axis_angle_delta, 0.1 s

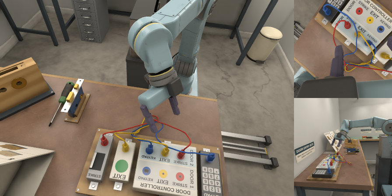R -15 -501 198, 45 -37 -81, -64 -77 0, 72. Base. Camera -71 -793 598, -4 63 -78, 99 14 6

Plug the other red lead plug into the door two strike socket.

position: -0.1 0.0 0.4; rotation: 0.90 -0.18 0.39 0.2
base: 0.0 0.0 0.0
